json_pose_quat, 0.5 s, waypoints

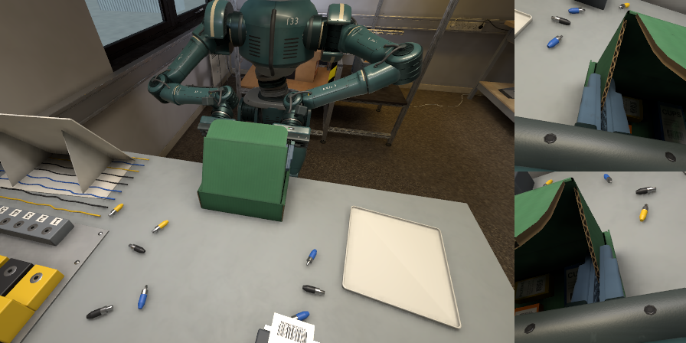R 534 -117 136, 89 -3 -45, -5 -100 -2, 2. L 537 105 138, 90 -1 -45, 0 -100 2, 2. Base. Camera 1048 123 581, -72 -14 -68, -19 98 0
{"right": {"position": [0.534, -0.117, 0.136], "rotation": [0.002, 0.852, -0.027, 0.523], "gripper": 0.002}, "left": {"position": [0.537, 0.105, 0.138], "rotation": [0.009, 0.850, 0.006, 0.527], "gripper": 0.002}, "base": [0.000, 0.000, 0.000]}

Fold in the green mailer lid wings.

{"right": {"position": [0.522, -0.118, 0.117], "rotation": [0.003, 0.797, -0.026, 0.604], "gripper": 0.000}, "left": {"position": [0.525, 0.107, 0.116], "rotation": [0.016, 0.797, 0.013, 0.604], "gripper": 0.000}}
